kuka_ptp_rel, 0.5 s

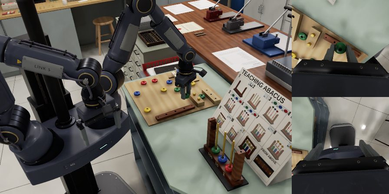R joints -56 22 -10 107 -11 67 52, 308 16 1040, 0 0 -100, 0 -100 0, 110. L joints 37 13 -35 114 1 36 -60, 185 533 874, 0 0 -100, 17 -99 0, 33. Torso joints 505. Base. Camera 927 -244 1613, -67 48 -57, 63 77 -9

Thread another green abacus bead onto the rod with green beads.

L: PTP_REL {A1 -16.76, A2 1.51, A3 1.45, A4 -7.95, A5 -6.81, A6 10.10, A7 10.25}
L: GRIP(0.0)
